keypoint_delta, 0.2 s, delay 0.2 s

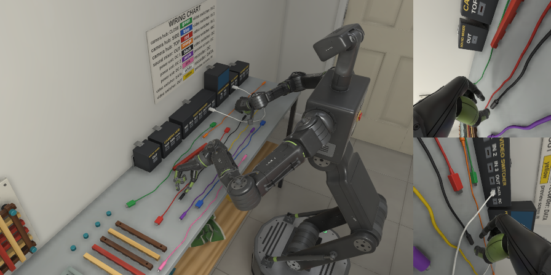R 190 1032 1515, 27 77 58, -91 1 42, 9, tips 15 30 125, 15 64 125, 6 43 75, -10 40 66, -21 39 60. L -110 1029 966, -26 78 -57, 91 1 -41, 9, tips 15 -30 124, 15 -64 126, 6 -43 74, -10 -41 66, -21 -39 59. Base. Camera 1911, -1 62 78, 100 1 0

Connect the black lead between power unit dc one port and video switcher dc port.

R483533484529461525522462532t500500500i500500500m500500500r500500500l500500500 L514536510478461467472460475t500500500i500500500m500500500r500500500l501500499 B500500500
